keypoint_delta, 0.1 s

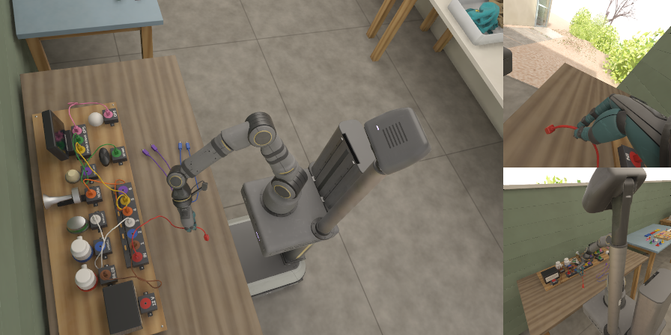R 41 1418 510, 28 96 1, 3 0 -100, 0, tips 15 32 106, 17 44 106, 6 38 53. Base. Camera 1556, 15 87 47, 98 -17 0

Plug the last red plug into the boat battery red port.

R477544483533489501533489501t499515495i499486494m500500500 B500500500
